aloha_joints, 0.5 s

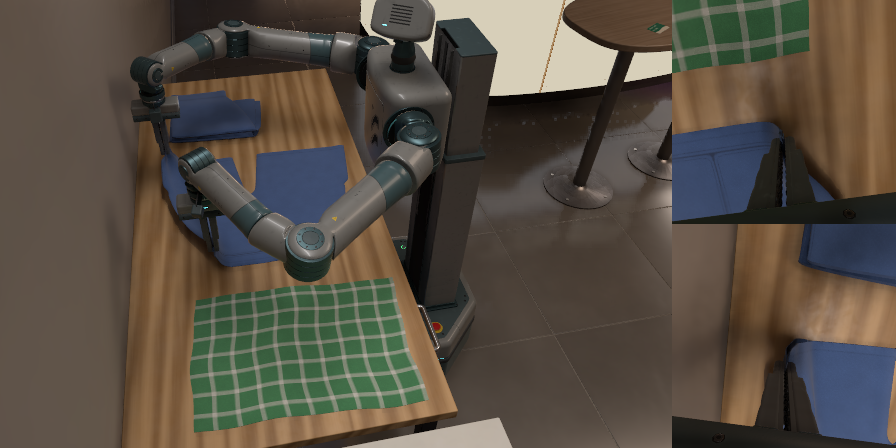R joints 94 24 -86 72 -88 96 -41, 728 -152 890, 0 0 -100, -100 0 0, 3. L joints 86 45 -76 102 89 -101 -34, 611 260 864, 0 0 -100, 100 -1 0, 5. Torso joints 563. Base. Camera 529 1399 1972, -15 -71 -68, -98 20 0
[1.492, 0.778, -1.324, 1.772, 1.553, -1.765, -0.597, 0.04, 1.648, 0.410, -1.502, 1.249, -1.542, 1.681, -0.724, 0.02, 0.563, 0.000, 0.000, 0.000]

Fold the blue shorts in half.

[1.528, 0.783, -1.305, 1.798, 1.573, -1.797, -0.574, 0.04, 1.722, 0.474, -1.464, 1.430, -1.495, 1.740, -0.598, 0.00, 0.563, 0.000, 0.000, 0.001]
